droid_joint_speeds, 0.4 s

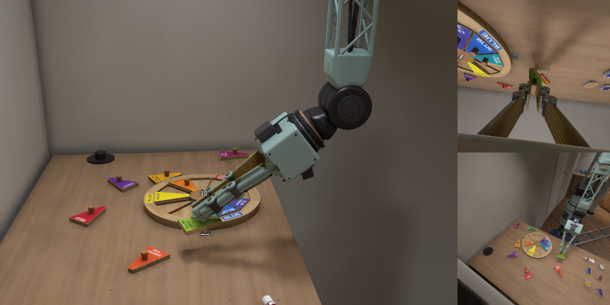R joints -48 41 139 6 -51 0, 568 556 96, 58 53 -61, -67 74 1, 12. Torso joints 143. Base. Camera -56 1311 577, 56 -75 -35, -80 -60 0

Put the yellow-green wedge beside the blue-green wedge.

[0.55, 0.04, -0.14, -0.83, 0.03, 0.06, 1.00, 0.000, 0.000, 0.000, 0.000]
